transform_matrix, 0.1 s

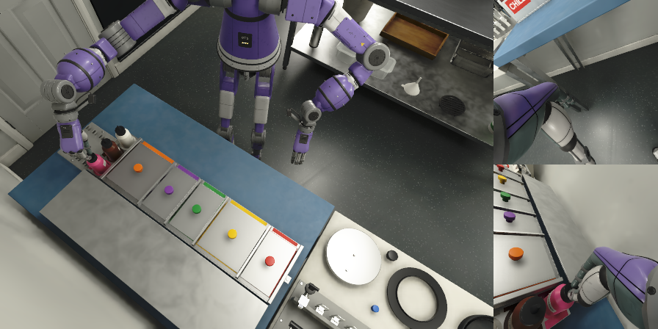R 574 -446 1014, 1 0 -100, 97 25 0, 0, tips 15 38 124, 16 57 125, 6 45 62, -10 43 56. L 273 279 751, -25 0 -97, -97 1 25, 96, tips 15 12 123, 21 -106 124, 4 -106 125, -13 -107 122. Base. Camera 961 127 1894, -45 -4 -89, -16 99 3
right matrix: -0.251 0.968 0.005 0.574 0.968 0.251 -0.001 -0.446 -0.002 0.005 -1.000 1.014; gripper: 0.000; thumb: 0.015 0.038 0.124; index: 0.016 0.057 0.125; middle: 0.006 0.045 0.062; ring: -0.010 0.043 0.056
left matrix: -0.006 -0.969 -0.246 0.273 -1.000 0.006 -0.001 0.279 0.002 0.246 -0.969 0.751; gripper: 0.096; thumb: 0.015 0.012 0.123; index: 0.021 -0.106 0.124; middle: 0.004 -0.106 0.125; ring: -0.013 -0.107 0.122
base: 0.000 0.000 0.000

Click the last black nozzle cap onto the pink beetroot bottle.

right matrix: -0.251 0.968 0.003 0.574 0.968 0.251 -0.001 -0.446 -0.002 0.003 -1.000 1.012; gripper: 0.003; thumb: 0.015 0.034 0.124; index: 0.016 0.060 0.124
left matrix: -0.006 -0.969 -0.247 0.273 -1.000 0.006 -0.001 0.279 0.003 0.247 -0.969 0.750
